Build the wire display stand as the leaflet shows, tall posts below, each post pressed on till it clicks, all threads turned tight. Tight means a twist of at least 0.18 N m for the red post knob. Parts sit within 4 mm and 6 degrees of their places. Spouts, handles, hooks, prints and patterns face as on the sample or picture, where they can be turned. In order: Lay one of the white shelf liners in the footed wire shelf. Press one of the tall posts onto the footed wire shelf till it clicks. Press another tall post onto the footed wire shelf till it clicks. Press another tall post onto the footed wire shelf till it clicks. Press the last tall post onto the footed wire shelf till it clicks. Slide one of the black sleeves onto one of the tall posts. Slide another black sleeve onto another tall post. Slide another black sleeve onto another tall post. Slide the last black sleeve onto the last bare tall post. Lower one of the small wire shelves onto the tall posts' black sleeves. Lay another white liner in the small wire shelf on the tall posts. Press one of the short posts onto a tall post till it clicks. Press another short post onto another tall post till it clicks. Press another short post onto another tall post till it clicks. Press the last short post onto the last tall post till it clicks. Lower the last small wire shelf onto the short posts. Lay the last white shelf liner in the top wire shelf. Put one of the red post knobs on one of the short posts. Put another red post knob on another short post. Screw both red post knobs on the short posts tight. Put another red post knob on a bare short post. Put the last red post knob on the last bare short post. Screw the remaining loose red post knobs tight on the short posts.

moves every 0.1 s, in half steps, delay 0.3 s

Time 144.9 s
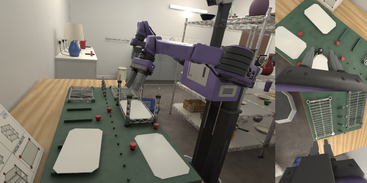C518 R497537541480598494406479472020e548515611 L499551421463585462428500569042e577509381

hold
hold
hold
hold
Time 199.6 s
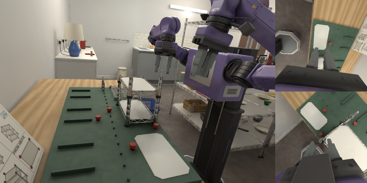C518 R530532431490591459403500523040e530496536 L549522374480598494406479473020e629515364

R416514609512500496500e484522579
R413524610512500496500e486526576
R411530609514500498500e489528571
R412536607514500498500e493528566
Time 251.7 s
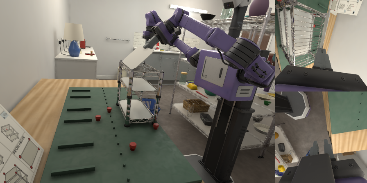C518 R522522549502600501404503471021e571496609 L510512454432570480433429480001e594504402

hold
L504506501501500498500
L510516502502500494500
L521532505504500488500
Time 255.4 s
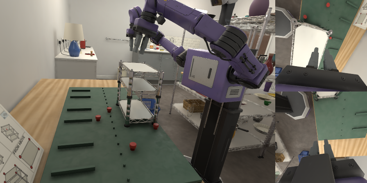C518 R496522528502600501408502462021e538496592 L503515437480598492410479463020e578496399

hold
hold
hold
hold
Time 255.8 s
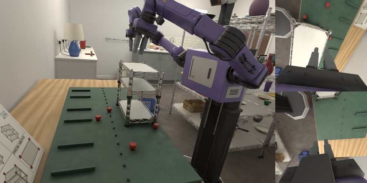C518 R495522528502600501408503462021e538496592 L502516436481598492409479463020e578496399

hold
hold
L510496492502500501516
L519496479503502500500
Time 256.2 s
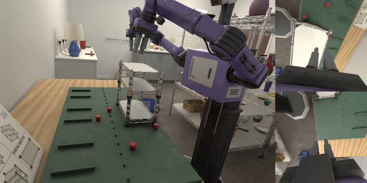C518 R495522528502600501408503462021e538496592 L502516436481598492410479463020e578496399

L540504457508504499500
L559516437512506496500
L575534425517508497500e563544400
L580552422521510495500e574562395
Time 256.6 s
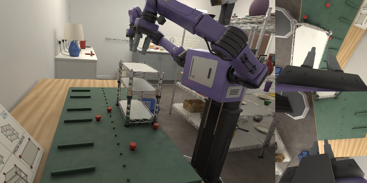C518 R495522528502600501408503462021e538496592 L503516435480598493409479463036e579496398

L577570425523512495500e577578400
L571584430525512496500e577586412
L564598440526514494500
L557608450528514495500
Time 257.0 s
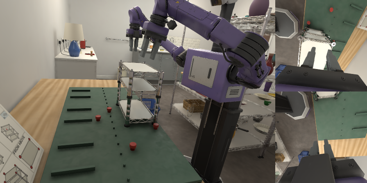C518 R495522528502600501408503462021e538496592 L514520425481598502408483465036e588502383

L548618463528514495500
L538622473527514497500e565588463
L530628485527514497500e556584476
L522630493527514497500e552580482
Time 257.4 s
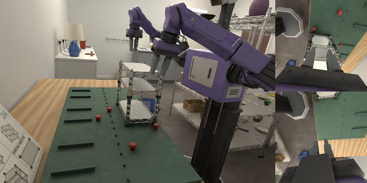C518 R495522528502600501408503462021e538496592 L524535414484597517405490470036e601516370

L515632503526512498500e544572489
L512630511524512497500e535566495
L506626519521510498500e520562502
L503616524518508498500
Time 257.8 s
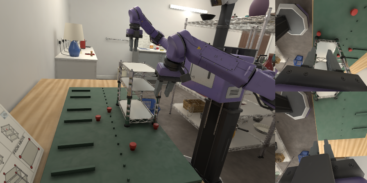C518 R495522528502600501408503462021e538497592 L530556411488594533403496477036e611530365

L500592524514506500500
L501566520
L501536513504502501500
hold
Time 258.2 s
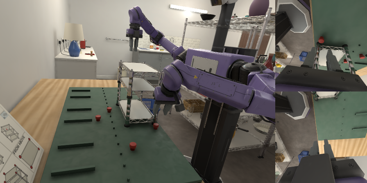C518 R495522528502600501408502462021e538496592 L531576413492589546402500483036e615540365

hold
L500502500
hold
hold
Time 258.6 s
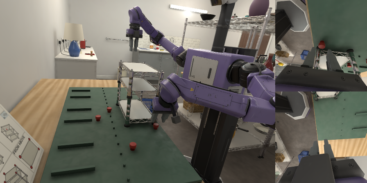C518 R495522528502600501408503462021e538496592 L531585416492587549401500484036e616544365

L499512504
L496524509
L495538514
L496544517
L498542516
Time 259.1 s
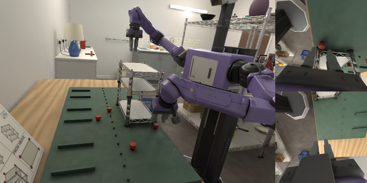C518 R495522528502600501408503462021e538496592 L531585416492587549401500484036e616544365

L498532513e498520506
L499520509
L499510504
hold
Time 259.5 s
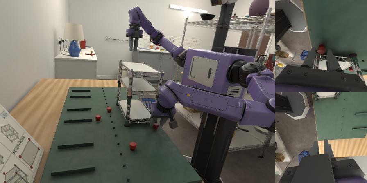C518 R495522528502600501408503462021e538496592 L530592418492587549401500484036e615546366

hold
hold
L500500500500500500464
hold
